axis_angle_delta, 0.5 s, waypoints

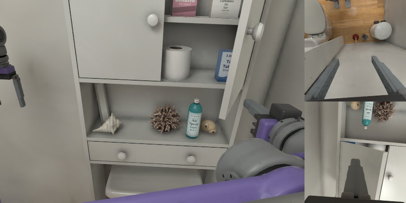R 334 -572 1355, 100 2 -9, -2 100 0, 0. L 553 176 1210, 0 0 -100, 0 100 0, 80. Camera -78 -355 1551, 90 2 -44, 3 -100 4

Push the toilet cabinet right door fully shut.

right position: 2.8 5.7 1.5; rotation: 0.13 -0.12 0.98 2.0
left position: 0.0 0.0 0.0; rotation: 0.05 1.00 0.01 0.1
